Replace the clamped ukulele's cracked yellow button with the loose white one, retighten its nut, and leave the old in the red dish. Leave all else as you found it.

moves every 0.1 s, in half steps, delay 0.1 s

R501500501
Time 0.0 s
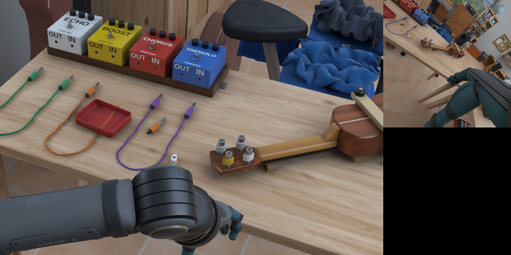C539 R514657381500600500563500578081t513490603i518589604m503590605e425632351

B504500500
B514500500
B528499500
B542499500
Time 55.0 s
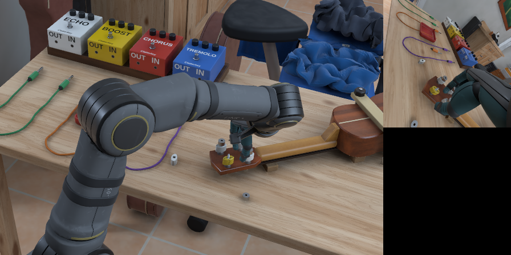C539 R533693476500600500467500594013t513521604i513558605m506536561e481626412

R486564522
R495558509
R499536501
hold
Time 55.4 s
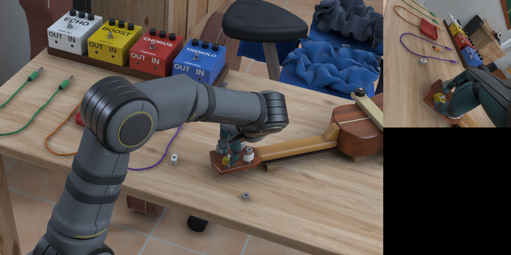C539 R530702480500600500467500594013t513521604i513558605m506536562e482627415

hold
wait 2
R501500501t500503500i500497500
R503500503500498500500t500505500i500495500
R503500503500500500500i500495500
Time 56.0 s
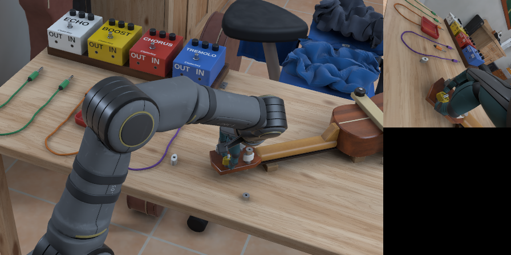C539 R530703480500600500467500594013t513522604i513557605m506536562e482627415

R501500501t500504500i500495500
Rt499504500i500494500
Rt500504500i501494500
Rt500504500i500497500
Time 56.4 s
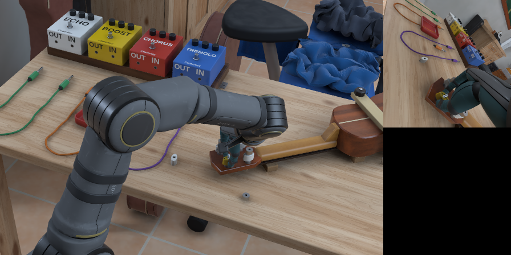C539 R530704480500600500467500594004t513527604i513551606m506536562e482627415

R500498500t501504499i501495498
R500486500t501509497i502490496m500500498
R500474500t501513495i502486494m500500497
R500462500
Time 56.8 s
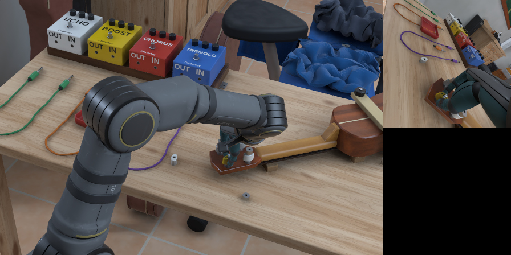C539 R530703480500600500467500594002t513528605i514549605m506536561e482627415

R499454501t501514495i502486495m500500497
R488438508500504500500
R470424519500508500500m500500497
R441428536500512500500
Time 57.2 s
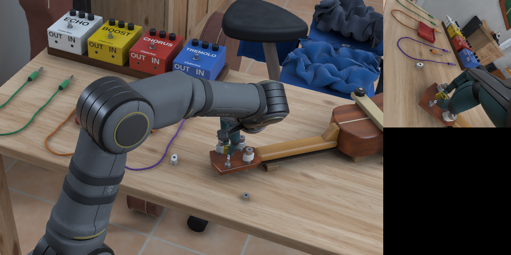C539 R529695481500600500468500595002t513528604i513549605m506537557e480626414

R415440553500514500500
R395460567500516500500m500500498
R384476573500516500500
R381488576500518500500
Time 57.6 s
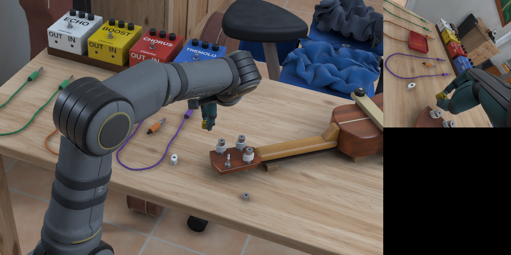C539 R513685491500600499476501597002t513529604i513549605m506537555e472623408

R380494575501518501500t502514496m500501498
R380496575501520501500
R380498575501520501500
R378500577501520501500
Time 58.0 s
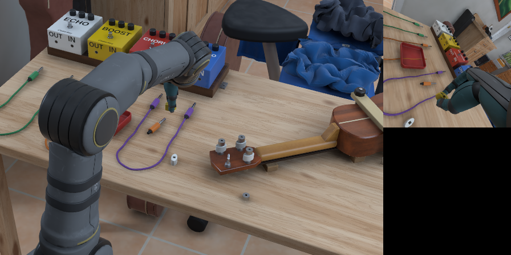C539 R494685503500600499487501599002t513529605i513549605m506538553e469623408

R378500577500518500500
R378504577503518500500
R380510575503518500500
R381524574501518501500
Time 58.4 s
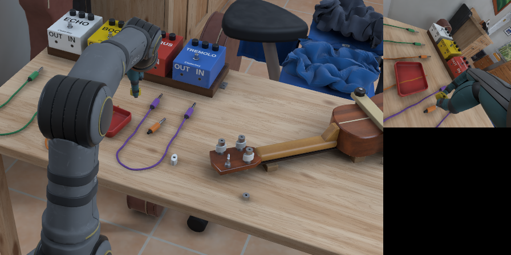C539 R477685514500600499496501600002t513529605i513549605m506538553e467623412

R389540570501518501500e470522564
R404564559501518501500e467524564
R426582547501518501500
R453586528501514501500
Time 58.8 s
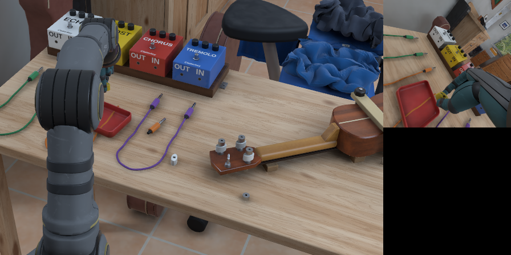C539 R460692525500600499505501600002t513529605i513549605m506538553e464626421

R477580514501510501500
R493554505500506500500
R499530501
hold
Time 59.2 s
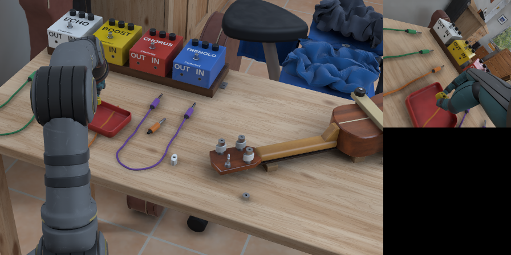C539 R455704528500600500511500599002t513529605i513549605m506538553e460630428

R501502499
hold
hold
R503516500
R503534500
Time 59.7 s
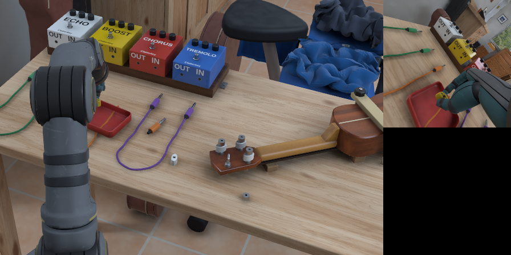C539 R455705528500600500511500599002t513529605i513549605m506538553e460630428

R503546500
R501546499
R501538499
R501526499
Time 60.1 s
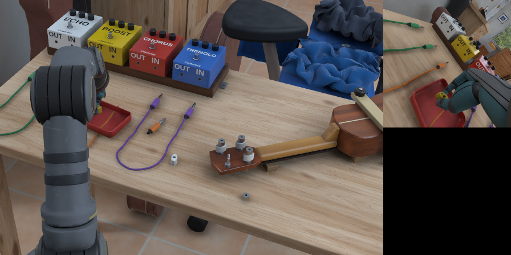C539 R455711528500600499511501599002t513529605i513549605m506538553e460631430

hold
R501506499
hold
hold
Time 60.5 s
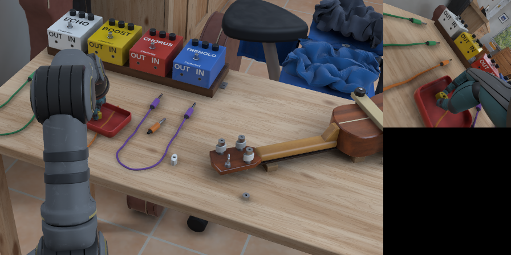C539 R455714528500600500511501599002t513529605i513549605m506538553e459632431

hold
Rt502511497i502490497
Rt501504499i501497499
Rt500499500i500501500
R503496500t500499500
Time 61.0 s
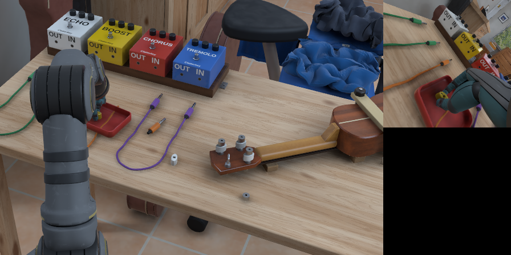C539 R455714527500600499511501599003t513528605i514550606m506538553e459632431

R503486500t500498500i500501500
R503468500t500498500i500502500
R505438497503488500500t500494500i499506500m500500501
R512410492501474501500i499506500m500500502
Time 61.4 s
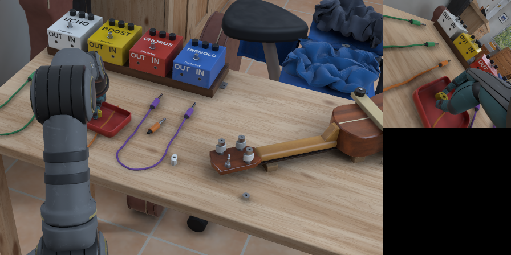C539 R455712527500600499511501599007t513526605i513552606m506538553e459631431

R537394474500452500500m500499506
R562396454500434500500m500499504
R588416434500420500500m500498504
R604438419501412501500m499499503
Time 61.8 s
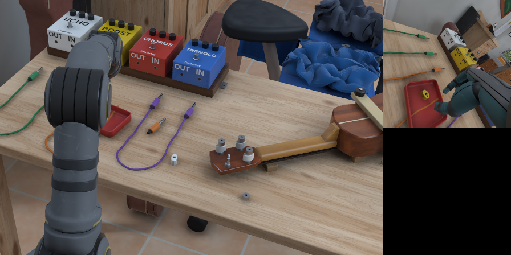C539 R461696523500600499486501599013t513521605i512558606m506536558e466628424

R614462411501406501500
R619478408503402503500
R622492408503402503500m500500502
R622506408500402503500
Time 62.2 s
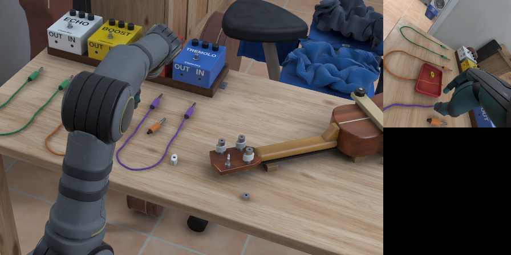C539 R479690509501600500439501579013t513521605i512558606m505535560e474626417

R619524411500406503500m500501501
R608540417499410501500m500501501
R584556436499420501500
R554564457497434500500
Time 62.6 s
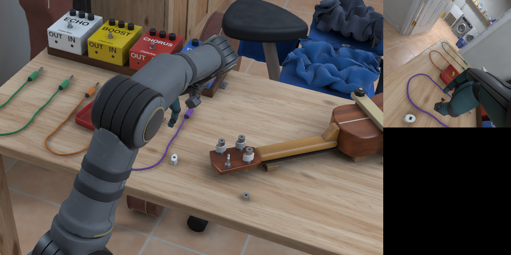C539 R497694496500600501408500539014t513521605i512558606m505536562e484629420

R528550477497456500500e527528532
hold
R505512497500490500500
hold
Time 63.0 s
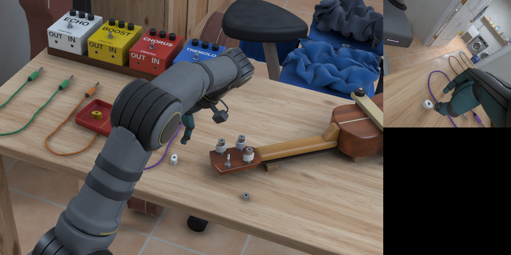C539 R502701492500600500401500516014t513521605i512558606m505536562e491634425

R501500499
hold
R500508500
R501528501
R501548501
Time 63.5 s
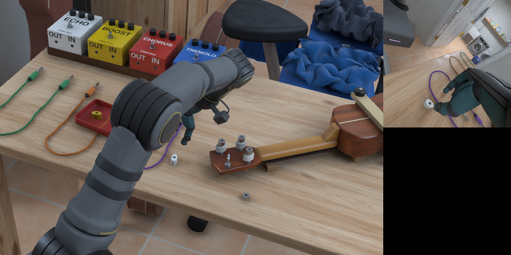C539 R502702492500600500401500515014t513521605i512558606m505536562e491635426

R501564501
R501564499
R501554499
R501538499
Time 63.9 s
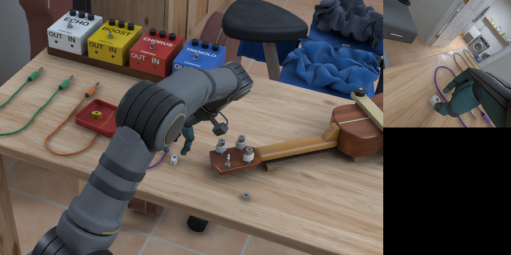C539 R502710492500600500401500515014t513521605i512558606m505536562e493637427

hold
hold
hold
hold
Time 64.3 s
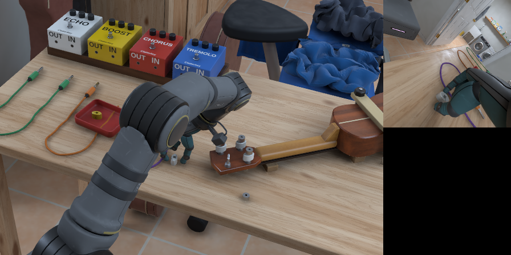C539 R502715492500600500401500515014t513521605i512558606m505536562e494638428

R500500500t500504500i501495500
R499500501500498500500t500506500i501493500
Rt500506500i501493500
R500498500500500500500t500506500i501493500
Rt500506500i501493500
